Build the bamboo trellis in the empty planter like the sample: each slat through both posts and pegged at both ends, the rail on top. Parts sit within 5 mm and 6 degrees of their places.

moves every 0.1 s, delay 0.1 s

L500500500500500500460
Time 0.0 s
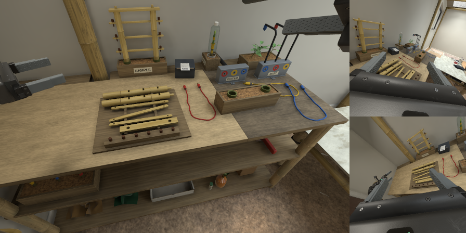C545 R532516315440529575578544545110e633506265 L422556349572507569569500428110e356600266 E512545

R505500502500500499500 L497506503498499500460
R514501506500501498500 L492515507494498500460
R527503512500502496500 L488524512490498500460
R539505517500503495500 L485531516487497500460
R547509519500504493500 L482536518485496500467
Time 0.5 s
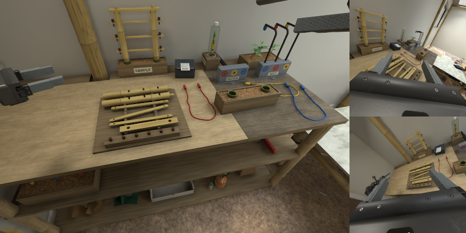C545 R540517319443531576580540544110e637509263 L418563353571514570571492430072e356599265 E512545

R552512520500504492500 L480540520483495500500
R553517517499504492500 L480540519482494500500
R552523514499503493500 L481541519482494499500
R551528509499503493500e520527472 L483539518482493499500
R550531506498503493500 L485538517482492499500
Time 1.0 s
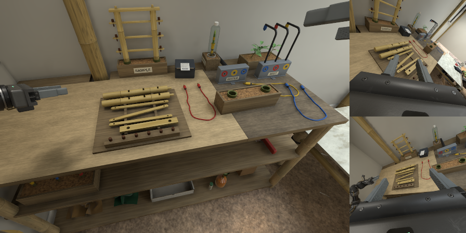C545 R566526328452539579587530538110e649524254 L409584363565534568576471442046e354595265 E512545

R548534501498502493500 L487536514482492498500
R545537498498502493500 L490535512482491498500
R543539496498502494500 L494531511483490498500
R541541493498502494500 L498527509484490497500
R539542490498502494500 L501523505485489496500
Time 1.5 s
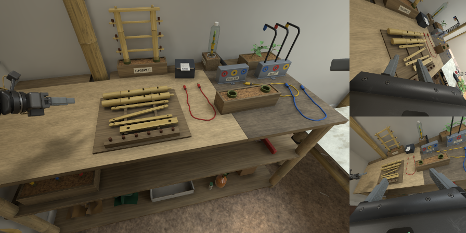C545 R590545327460547579592520534110e657538237 L403602370556553564582454466046e352589269 E512545

R537543487498501494500 L504520502486488496500
R535544485498501494500 L507518499487487496500
R533545483498501495500 L508516497487486496500
R531544481498501495500 L508514496487486496500
R529545480498501495500 L508514495487487496500
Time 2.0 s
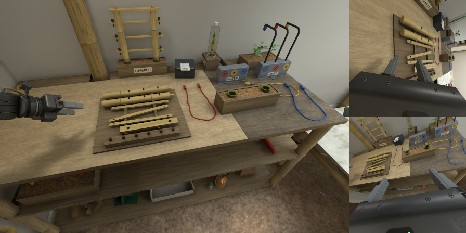C545 R608567320467553578594512532110e660549217 L406612370546564561582442498046e353587274 E512545

R527546478498501495500 L508514493487487496500
R525546477498501495500 L509513492487486496500
R524546475498501495500e492507464 L509512491487486497500e501491512
R523545475498501496500 L510512490487486497500e499487511
R521541477498500496500 L510512489487486496500e500486512
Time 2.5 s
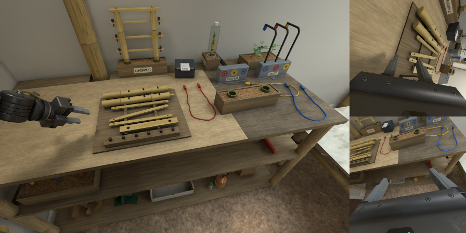C545 R621591308473558577595504530110e657553197 L411619366537575555574441531046e354585279 E512545

R517534481498500497500 L510511489488486496500e502490512
R512527485499500497500 L509510490488487497500e503493513
R508520489499501498500 L507508491490488497500e504493513
R506512493 L507507492492490497500e503493510
L506506493493492498500e502493509
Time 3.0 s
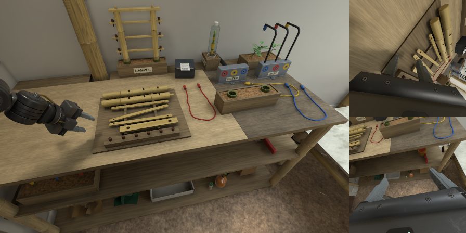C545 R628606300477561576596500529110e653554187 L415624361529583547560445559046e355580285 E512545

L504503495495495499500e502494507
hold
hold
hold
hold
hold
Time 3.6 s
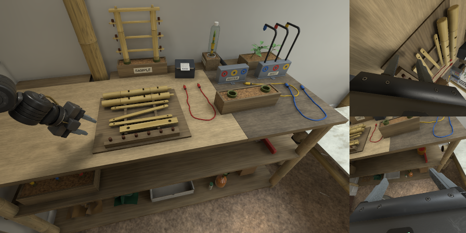C545 R629606300477561575596501529110e653554186 L417625360528585544555448565046e355578288 E512545

R500497500 L500497500
R500493500e500493500 L500493500e500493500
R500487500e500487500 L500487500e500486500
R500483500e500481501 L500483500e500481500
R500479500e500480500 L500479500e500480500
R500475500e500478500 L500475500e500477501
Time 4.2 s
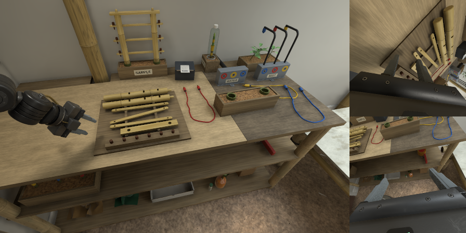C545 R629606300477561576596501529110e653554186 L417625360528585544555448565046e355578288 E512545

R500473500e500479500 L500474500e500477502
R500477500e500480500 L500477500e500480501
R500482500e500482500 L500481499e500482500
R500483500e500482500 L500483500e500483500
R500484500e500483500 L500484500e500483500
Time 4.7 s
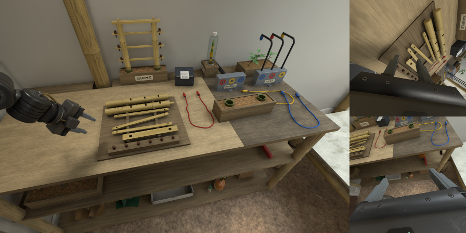C545 R629604300477561575596501529110e653553186 L417623359528585544555448565046e355577289 E512545

R500483500e500483500 L500483500e501483500
R500480500e500480500 L500480500e500480500
R500479500e500480500 L500479500e500479500
R500480499e500480500 L500480500e500480500
R500480500e500479500 L500480500e500480500
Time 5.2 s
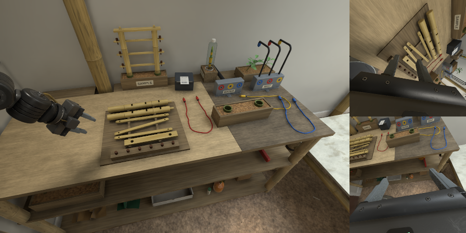C545 R629605300477561575596501529110e653554186 L417623360528585544555448565046e355577289 E512545

R500481500e500479500 L500481500e500480500
R500480500e500481500 L500481500e500481500
R500480500e500482500 L500481500e500481500
R500480500e500481500 L500480500e500481500
R500481500e500480500 L500480500e500480500
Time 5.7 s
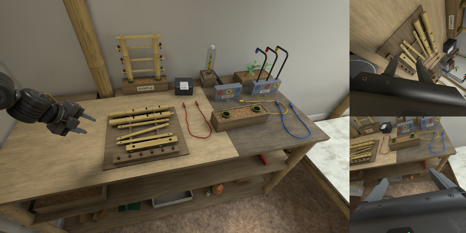C545 R629604300477561575596501529110e653554186 L417623360528585544555448565046e355577289 E512545

R500482500e500480500 L500481500e500481500
R500482500e500481500 L500482500e500482500
R500483500e500483500 L499483500e500482499
R500480500e500481500 L500481500e500480499
R500478500e500478500 L500478500e500478500
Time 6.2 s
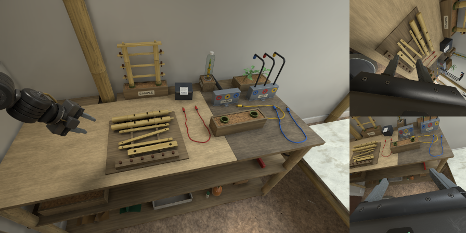C545 R629605300477561575596501529110e653554186 L417623360528585544555448565046e355577288 E512545

R500478500e500477500 L500477500e500478500
R500478500e500478500 L500478499e500478500
R500478500e500478500 L500479500e500478500
R500482500e500479500 L500482500e500480500
R500487500e500482501 L500486500e500483499
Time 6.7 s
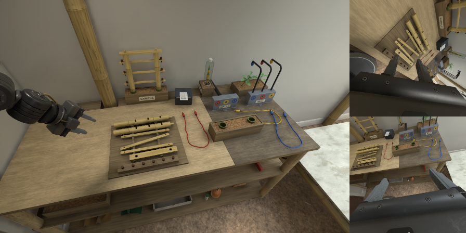C545 R629605300477561575596501529110e653554186 L417623359528585544556448565046e355577288 E512545

R500491500e500487501 L500491500e500488499
L500496500
hold
hold
hold
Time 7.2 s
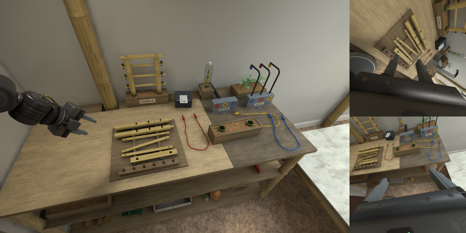C545 R629606300477561575596501529110e653554186 L417625360528585544555448565046e355578288 E512545

hold
B500500494
B500500479
L501500500 B500500461
R502500498 L502499500 B500500448
L503499500 B500500446
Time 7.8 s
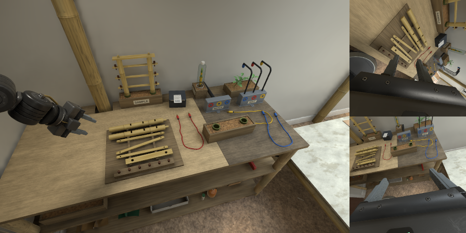C545 R629606300477561575596500529110e654554186 L417625359528585544555448565046e356578288 E512545

B500500453
B500500469
R498499501500500499500 L497500500 B501500487
R497499502 L496500500 B506500491
B516500481
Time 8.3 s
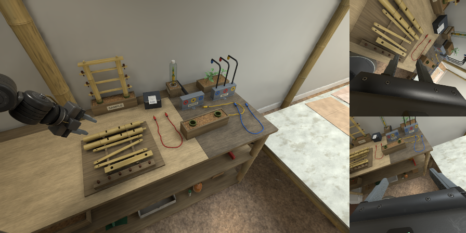C545 R629606300477561576596500529110e653553186 L417625360528585544556448565046e355578289 E512545

L501501502 B527499465
R504503504 B537498453
R505503503 L505501505 B545498444
B551497437
L501501502 B554497431
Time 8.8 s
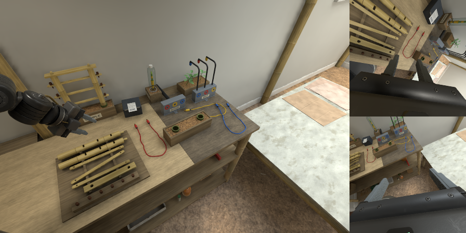C545 R629606300477561576596500529110e653553186 L417625360528585545555448565046e356578289 E512545

L501500500 B557496427
B557496427
L502499500 B555496430
B550497438
L500498498500500500500 B545497445
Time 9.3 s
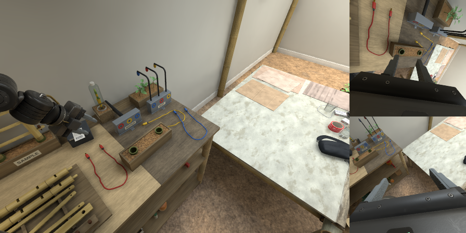C546 R629606299477562575596500529110e653553185 L417625360528585544555448565046e356578288 E512545

B537498453
B528499465
R498498498 L499499497 B517499479
L498499497 B507499491
R498498498 L497499496
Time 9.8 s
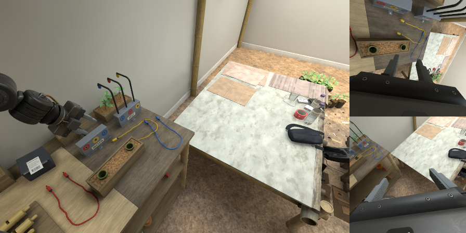C546 R629606299477562575596500529110e653553185 L417625359528586544556449565046e355578288 E512545

hold
R499499499
L501500501
hold
hold
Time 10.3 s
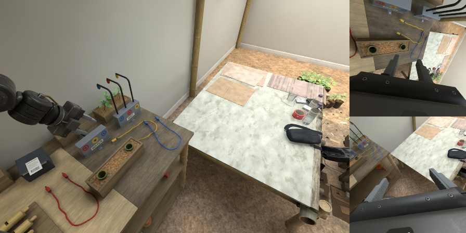C545 R629606300477561576596500529110e654553187 L417625360528585544555448565046e356577289 E512545

hold
R499499498
hold
hold
B500500500 E496507
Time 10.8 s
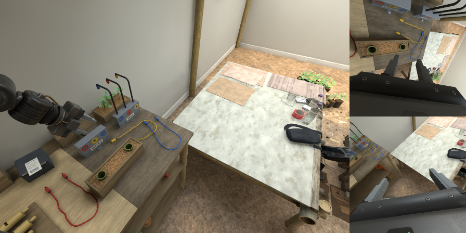C545 R629606300477561576596500529110e654553187 L417625360528585544555448565046e356578288 E512545

E486526
E475546
E472552
E479538
hold
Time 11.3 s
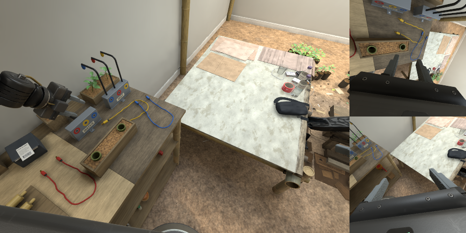C554 R623603312471561573593500537110e656550201 L406622354524585546550448569046e351574278 E507553

hold
hold
hold
hold
hold
L494504493498496501500e496492495
